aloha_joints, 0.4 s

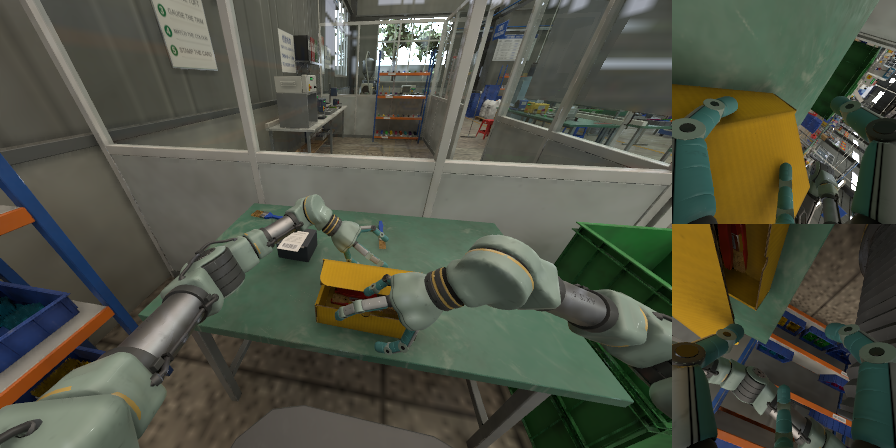R joints 73 36 -63 132 -121 81 72, 387 13 178, 9 69 -72, -100 7 -6, 103, tips 0 -58 147, 52 30 147, -52 30 146. L joints 73 20 -64 59 -91 80 -29, 637 -2 116, 2 -80 -59, 83 -31 46, 115, tips 0 66 146, 57 -33 147, -57 -30 147. Torso joints 304. Base. Camera 114 17 560, 83 16 -54, 19 -98 0
[1.269, 0.352, -1.122, 1.026, -1.596, 1.393, -0.508, 0.81, 0.000, 0.066, 0.146, 0.057, -0.033, 0.147, -0.057, -0.030, 0.147, 1.266, 0.622, -1.099, 2.300, -2.112, 1.415, 1.262, 0.72, 0.000, -0.058, 0.147, 0.052, 0.030, 0.147, -0.052, 0.030, 0.146, 0.304, 0.000, 0.000, 0.000]

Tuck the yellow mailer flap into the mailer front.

[1.217, 0.412, -1.101, 1.201, -1.647, 1.258, -0.463, 0.81, 0.000, 0.066, 0.146, 0.057, -0.033, 0.146, -0.054, -0.037, 0.147, 1.187, 0.630, -1.158, 2.319, -2.267, 1.374, 1.295, 0.74, 0.000, -0.062, 0.147, 0.052, 0.030, 0.147, -0.052, 0.030, 0.146, 0.304, 0.000, 0.000, 0.000]
